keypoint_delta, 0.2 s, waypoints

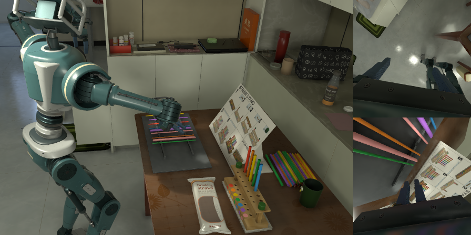R 69 902 1367, 75 66 8, 37 -51 78, 14. L -518 670 1821, 0 100 0, 66 0 -75, 110. Base. Camera 1766, 2 52 85, 100 -4 0

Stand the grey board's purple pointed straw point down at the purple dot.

R469512553511491501494505512 L500500500500500500500500500 B500500500
